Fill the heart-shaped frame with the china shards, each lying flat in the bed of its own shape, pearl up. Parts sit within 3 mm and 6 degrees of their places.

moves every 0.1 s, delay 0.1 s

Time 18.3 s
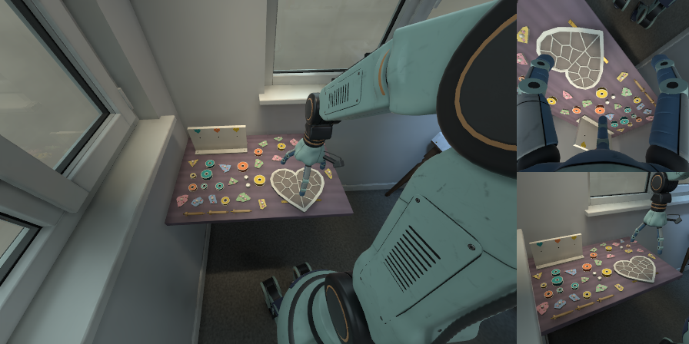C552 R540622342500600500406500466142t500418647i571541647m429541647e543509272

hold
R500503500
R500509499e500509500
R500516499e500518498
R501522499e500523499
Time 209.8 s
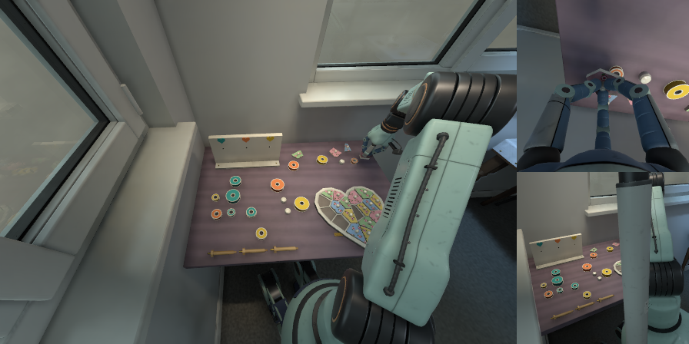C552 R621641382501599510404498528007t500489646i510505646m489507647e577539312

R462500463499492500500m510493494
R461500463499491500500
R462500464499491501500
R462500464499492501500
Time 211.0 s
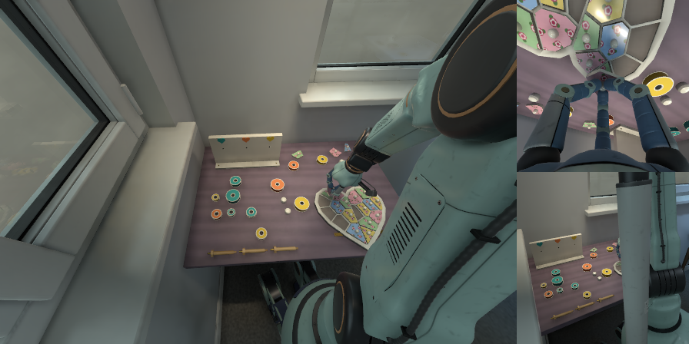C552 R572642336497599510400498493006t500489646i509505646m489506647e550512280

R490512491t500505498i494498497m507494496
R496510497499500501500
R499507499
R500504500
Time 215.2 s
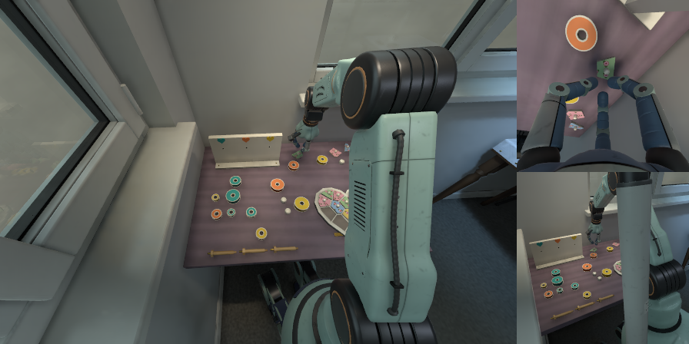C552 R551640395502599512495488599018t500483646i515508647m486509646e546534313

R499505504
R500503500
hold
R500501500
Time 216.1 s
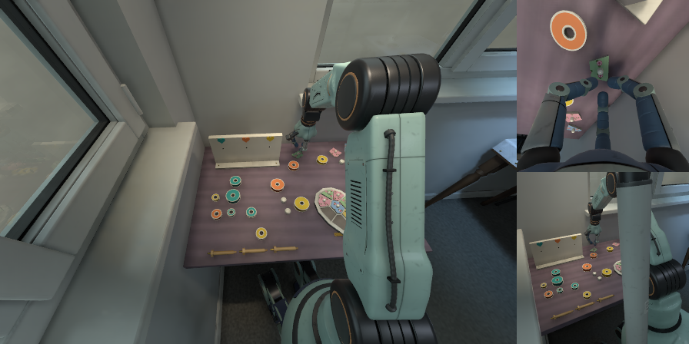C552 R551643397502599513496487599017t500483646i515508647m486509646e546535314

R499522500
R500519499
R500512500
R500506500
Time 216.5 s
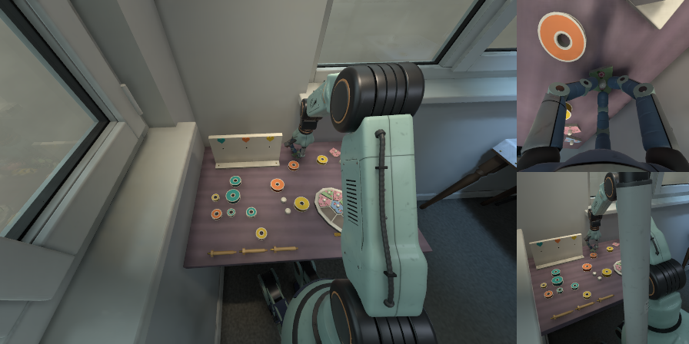C552 R551653396502599513496487599017t500483646i515508647m486509646e546539318

hold
hold
Rt500502501i495497499m503498500
hold
Rt500502501m504498500
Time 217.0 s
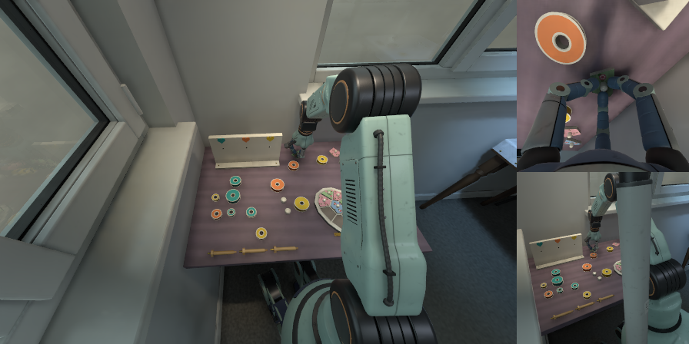C552 R551653396502599513496487599013t500486645i513507647m487508646e546540318

Rt500503501i500501500m499500500
Rt500503501m499500500
Rt500503501
Rt500503501
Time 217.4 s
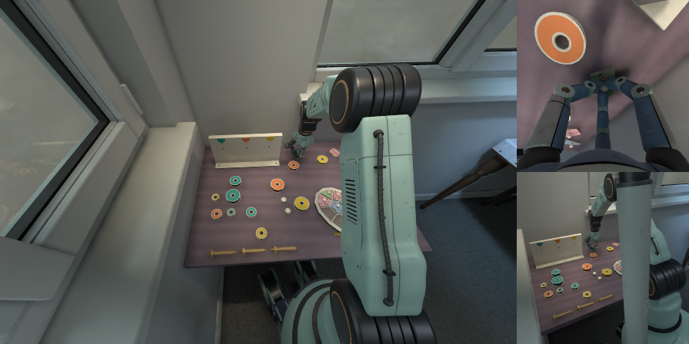C552 R551653396502599513496487599010t500491646i512507647m486508647e546540318

Rt500500499i496497498m504498498
Rt500502498i492494496m508495496
Rt500504497i489493494m511494495
R500499500m509495496
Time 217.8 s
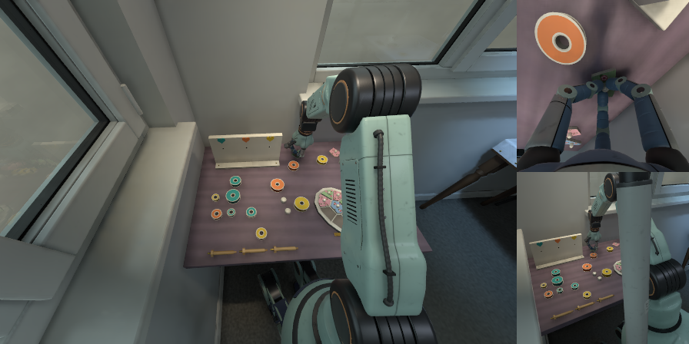C552 R551653396502599513496487599007t500492645i511507646m487507646e546540318

R500491499i491496495m509497496
R501480497500498500500
R504472485499491500500
R508472471499483500500
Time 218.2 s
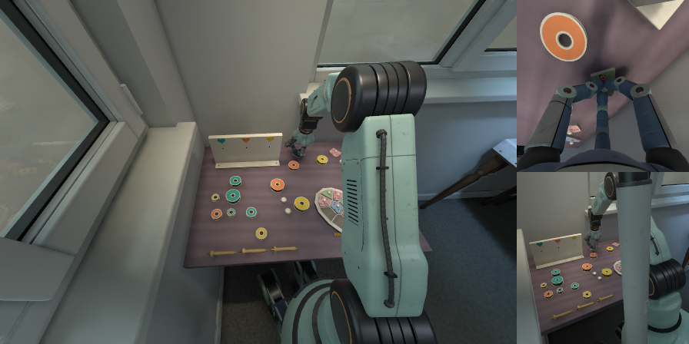C552 R551650396502599513495487599006t500492645i511505646m488506646e546537316

R511481459498476500500
R513493450498472499500
R513499447498469499500
R514500447498467500500
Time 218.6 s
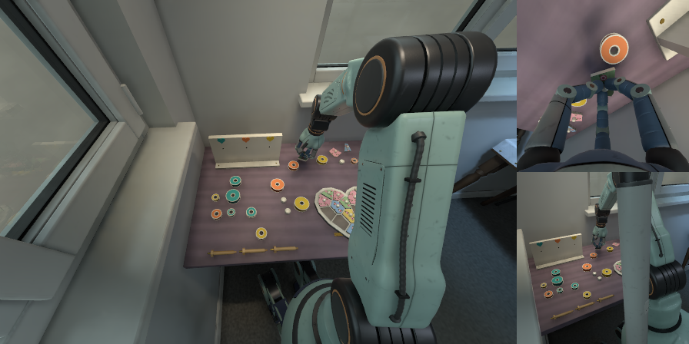C552 R555642376498599511457489590006t500492645i511505646m488506646e548523300

R514500447498465500500
R514500447499464500500
R514500447499465500500
R514501446499466500500
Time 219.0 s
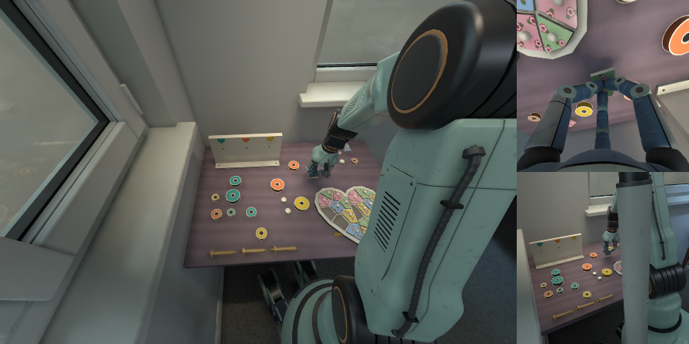C552 R561641353493599508418490556006t500492645i511505646m488506646e549516288

R513501447500468501500
R513501448500470501500
R512502453500476501500
R510505461500482501500
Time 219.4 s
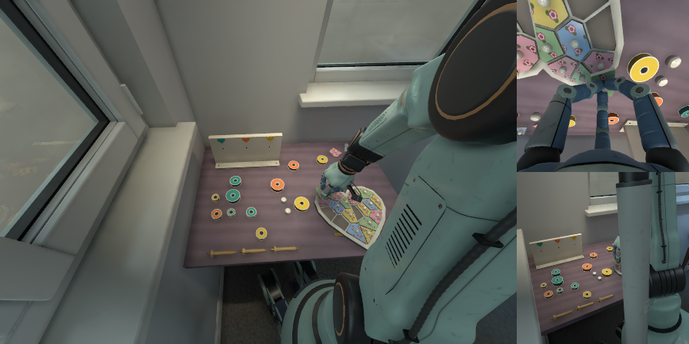C552 R565642332489599504402488519006t500492645i511505646m488506646e549512279

R507510474500489500500
R504513485499494500500
R502511494499498500500
R501507499
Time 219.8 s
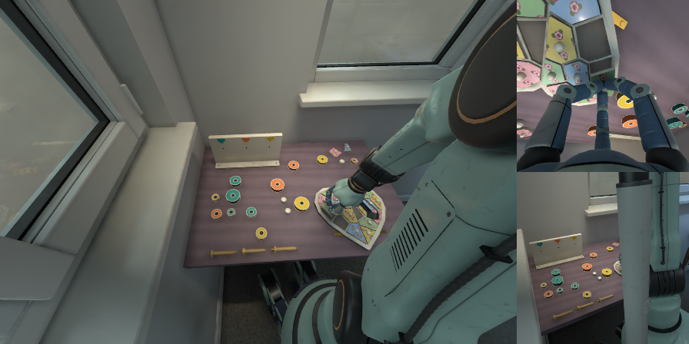C552 R568645320487599503401487500006t500492645i511505646m488506646e550511277

R500504500
R500503500
R500502500
hold
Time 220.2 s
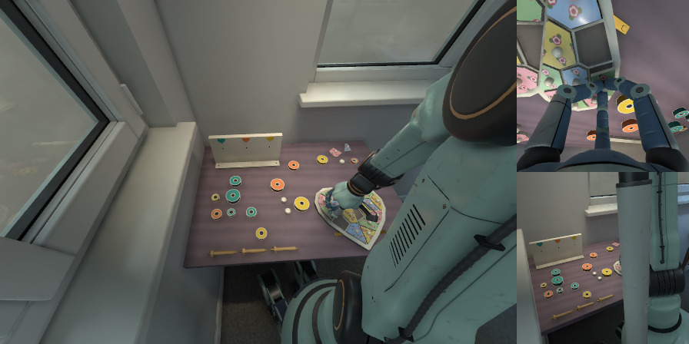C552 R568648319487599502401487500006t500492645i511505646m488506646e551512279

hold
R501502500500501500500
R502505499500503500500
R502505499
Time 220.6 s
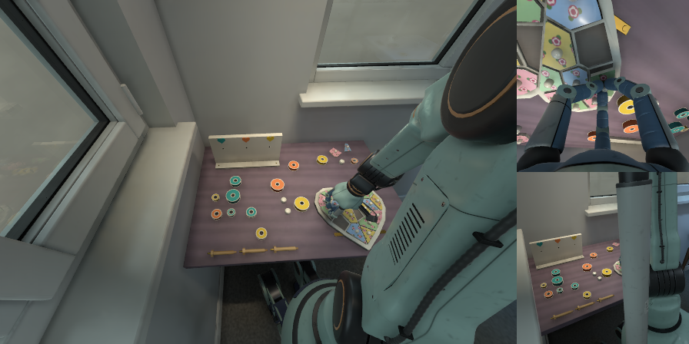C552 R569649319487599502401487501006t500492645i511505646m488506646e551512280

R501505500
R500505500
R500504500
R500503500
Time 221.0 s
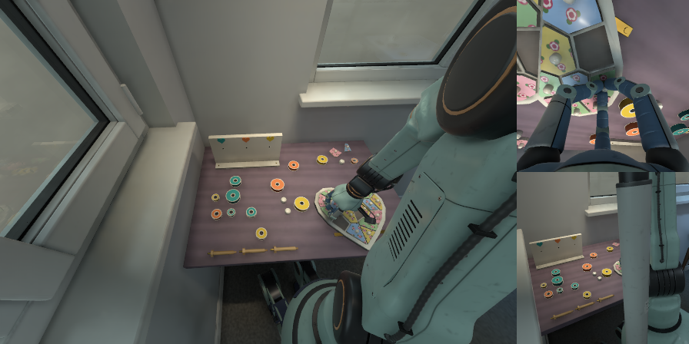C552 R569651319487599502401487503006t500492645i511505646m488506646e552513282

hold
R500502500
hold
hold
R500501500t500502499i495498498m505498498
Rt500499500i500499500m500499500
Rt500498500i502501500m498501500
Rt500496500i503502500m497502500
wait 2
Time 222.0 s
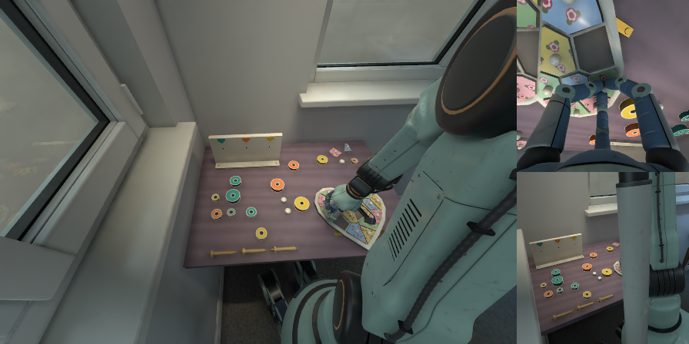C552 R569651319487599502401487503009t500491645i512506646m486507646e552513282

Rt500497501i502501500m501500500
Rt500497501i502501500
R500500501
R500499500t500496502
R500493500i499499500
R501483501
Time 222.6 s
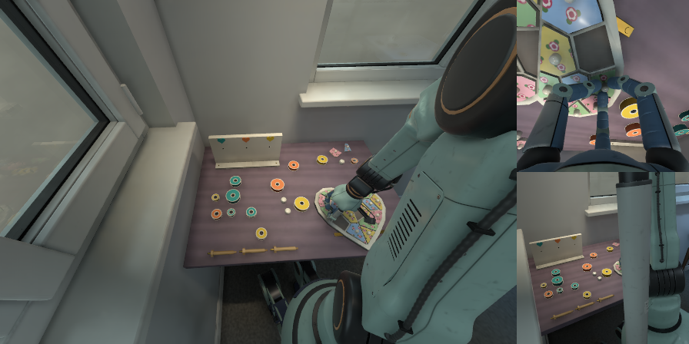C552 R569651319487599502401487503013t500488645i515508646m486508646e552513282

R503475509501501500500t500498500i499500500
R508473522501502499500t500498500
R513479536501503499500i500501501
R516489547501504499500t500498501i501501501m499501501
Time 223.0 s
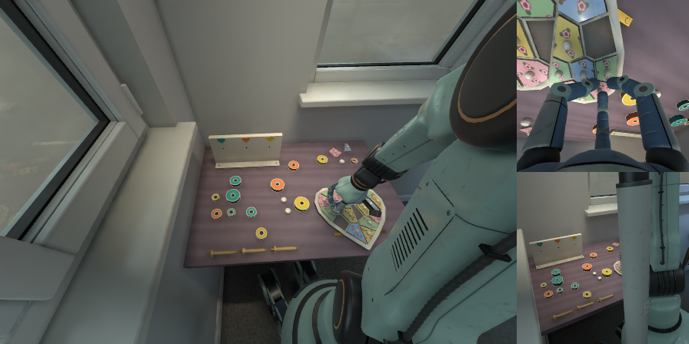C552 R571642324488599504401488504015t500485646i514507646m486508646e550511276

R518497553502504499500
R518500553502505499500m500501500
R518500552503506498500
R517500552503505498500
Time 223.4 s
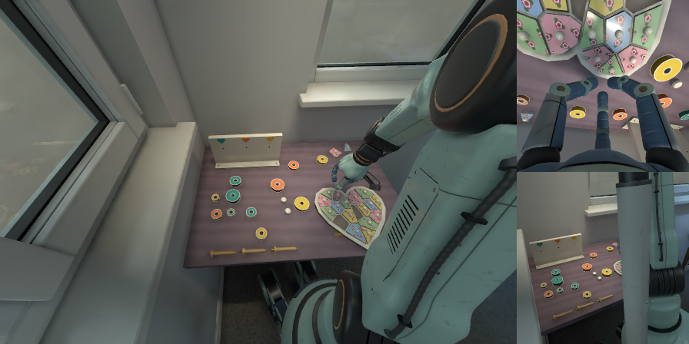C552 R580639348490599506401489512017t500483647i515508647m486509647e556517290

R517500553503505498500
R517500552504506499500
R518500552504505499500
R518500552503505499500
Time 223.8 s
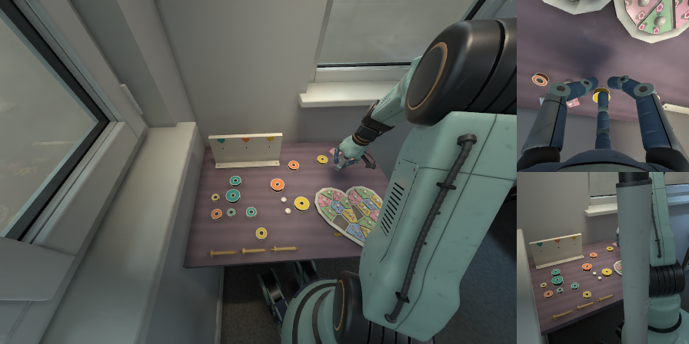C552 R588639370493599511402491519017t500483647i515508647m486509646e561526303

R517501552503504499500
R517501549503504499500
R514502541502503499500
R511505532502502499500
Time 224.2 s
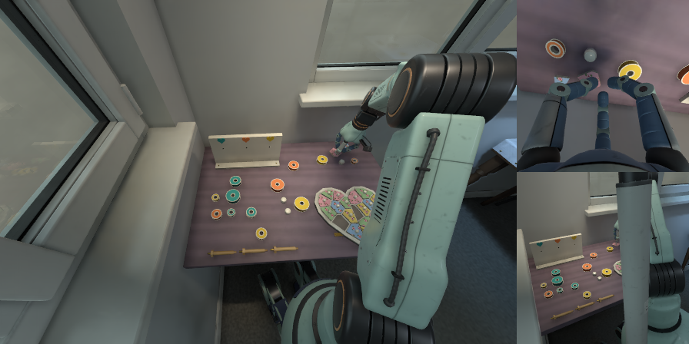C552 R595639390495599514403492524017t500483647i515508647m486509646e566535312

R507507520
R503506508
R500504501
R500502500
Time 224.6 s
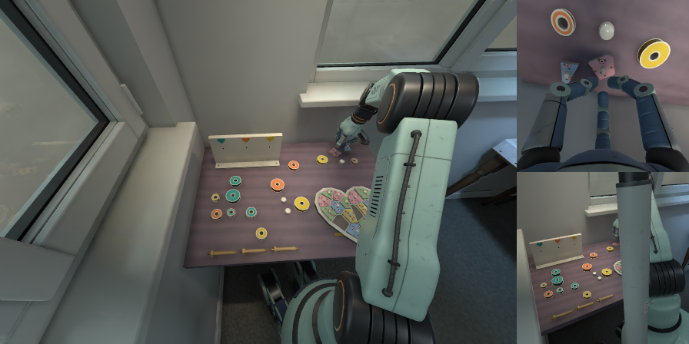C552 R598642399496599515404492526017t500483647i515508647m486509646e569542318

R500501500
hold
hold
R500508500
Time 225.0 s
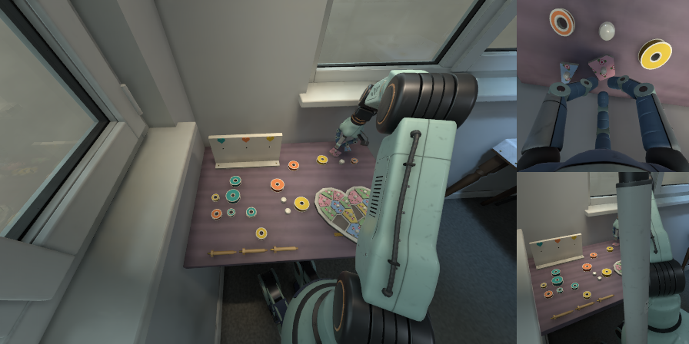C552 R598642399496599515404492526017t500483647i515508647m486509646e569542318

R500516499
R499522499
R499523499
R500518500
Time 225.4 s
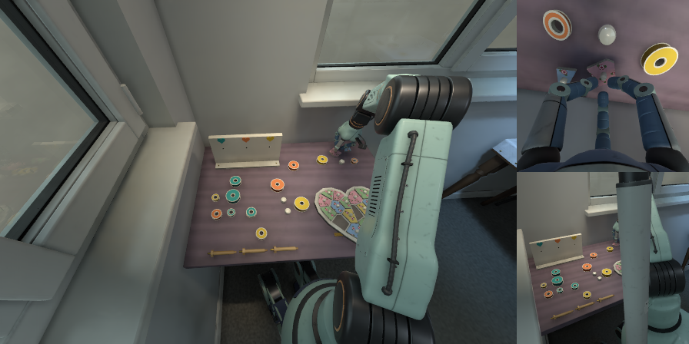C552 R598648399496599515404492526017t500483647i515508647m486509646e569545319

R500512501
R500507500
hold
hold
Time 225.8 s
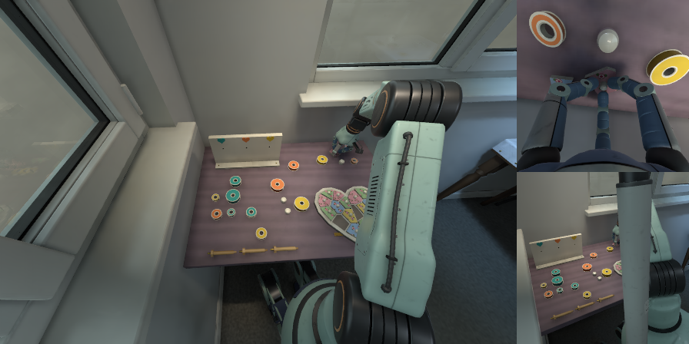C552 R598653399496599516404492526016t500484646i514508646m486509646e570547321

Rt500504500i496498500m504497500
hold
Rt500504500m504497500
Rt500504501i497498501m500499500
Ri501500501
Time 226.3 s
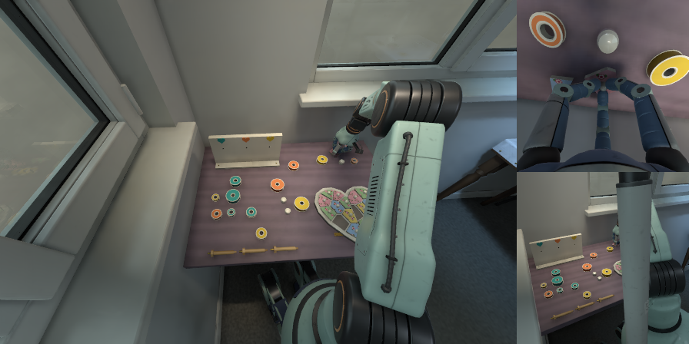C552 R598653399496599516404492526009t500488646i511507646m488507647e570547321

Rt500500499i498499499m504498498
Rt500503497i494496496m509495495
Rt500505496i491494494m512493494
R500497500m511495494
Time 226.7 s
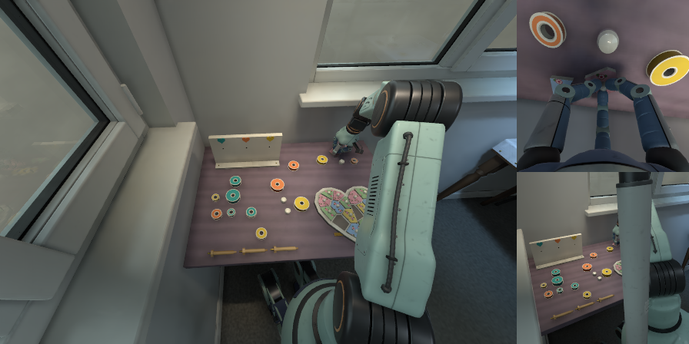C552 R598653399496599516404492526008t500489646i510506646m488506647e570547321

R500486499500501501500m510495495
R498476491499509501500m510496495
R495471478497522502500t500503498i494498497m507498497
R492475465495534504500
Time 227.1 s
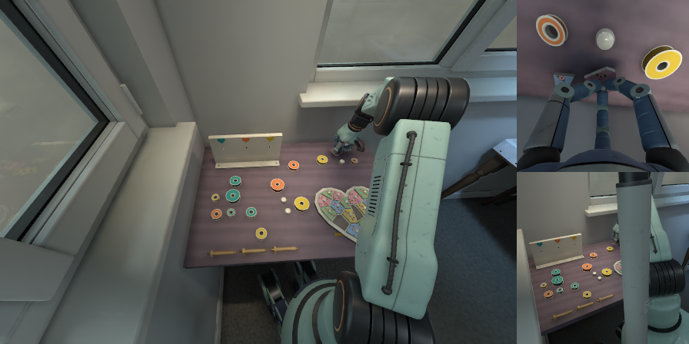C552 R597647396496599515407491535007t500489645i510506646m489506646e567540316

R490487455494542504500t500504498m507497497
R489497451493546504500t500505498i493497496m508496496
R489500452493548503500i492496496m509496495
R490500454494549502500t500506498i491496496m510495495
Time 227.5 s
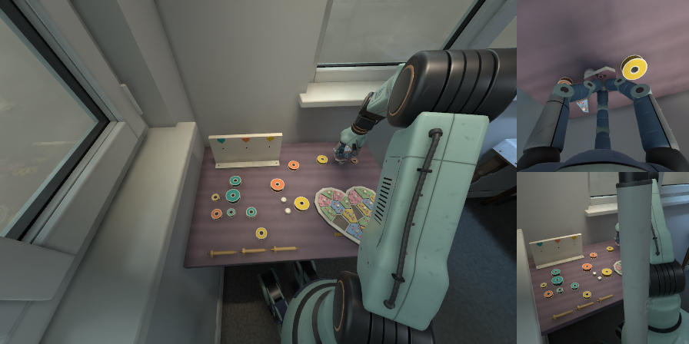C552 R593642380498600510439491579007t500489645i510506646m489506646e563531308

R490500456494549501500
R490500458495548501500
R490500459495549500500i491496495
R491500458495550499500
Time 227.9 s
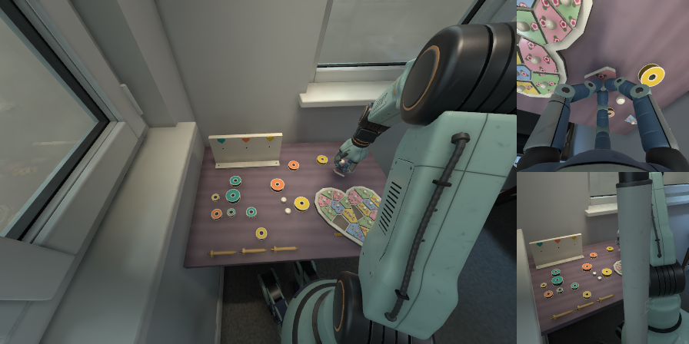C552 R588642358501600502516498599006t500490646i510506646m489506647e558521297

R491500457495549498500
R490500457495548497500
R489500455496549496500
R489500453496548495500
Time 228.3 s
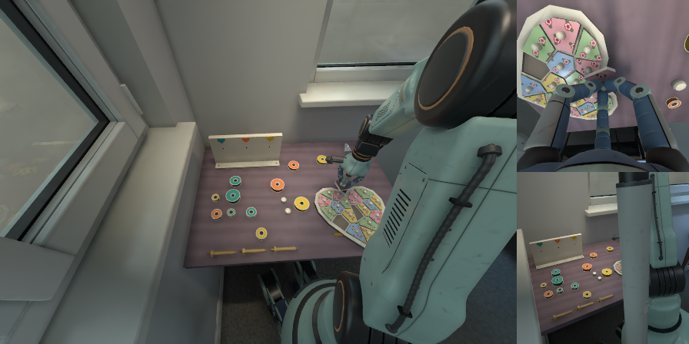C552 R584641341503600495572502569006t500490646i510506646m489506647e554517290

R489500450497548495500
R490502452497543495500
R491504457497536495500
R493507468498524496500
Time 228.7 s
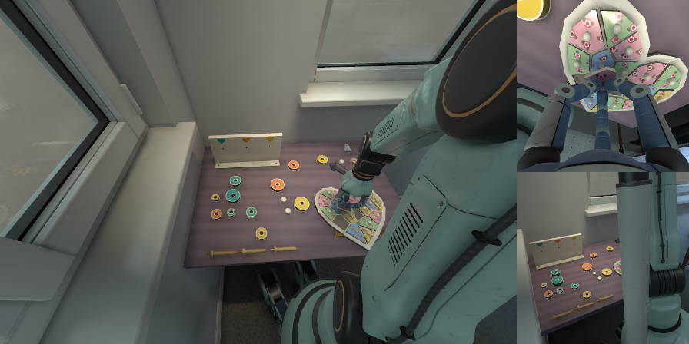C552 R579642320504599488600496507006t500490646i510506646m489506647e550512280

R495511480499513498500
R497512490499505499500t500504497i493497496m509497496
R499509497t500503498i494498497m507498497
R500506499
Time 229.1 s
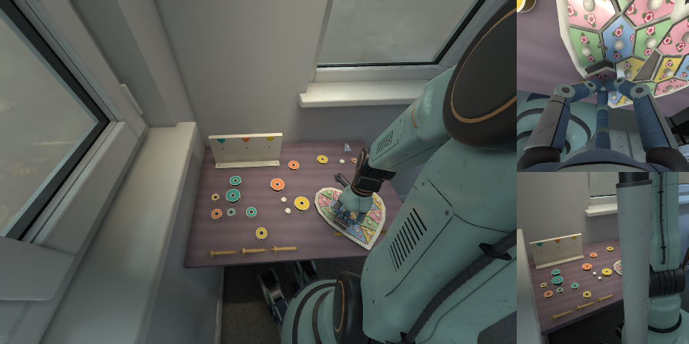C552 R577646310505599485598492483007t500490646i510506646m489506647e549512278

R500504500500500500500
R500502500
R500501500
hold
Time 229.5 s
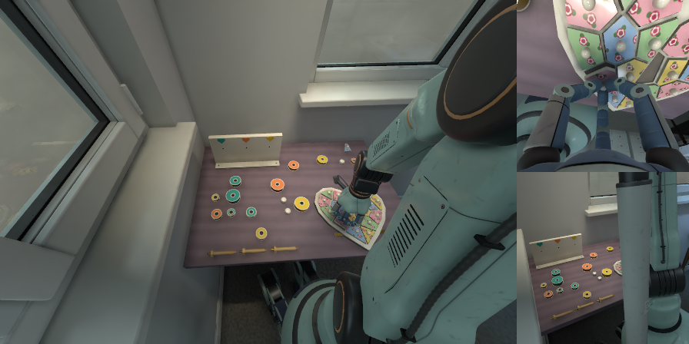C552 R577648310505599485598492483007t500490645i510506646m489506647e550512280

hold
R500502500500502500500
R499505500500504500500
R499505500
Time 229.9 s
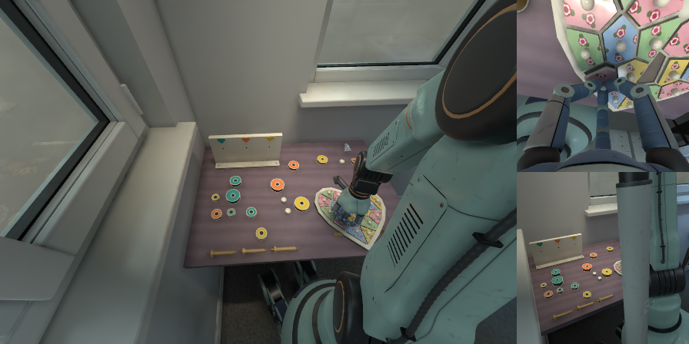C552 R577649310505599485598492481007t500490645i510506646m489506647e550512280

R499505500
R500505500
R500504500
R500503500
